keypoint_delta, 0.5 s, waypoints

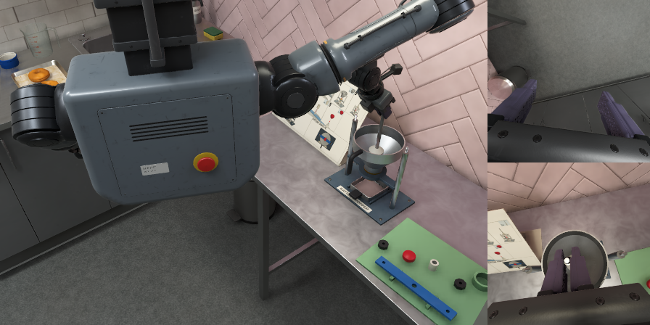R 400 819 1154, 47 82 33, 57 0 -82, 12. L -467 927 1326, 0 100 0, -99 0 -17, 94. Base. Camera 1159, -2 66 75, 100 3 0

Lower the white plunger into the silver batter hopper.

R500512500507500491494500510 L500500500 B500500500
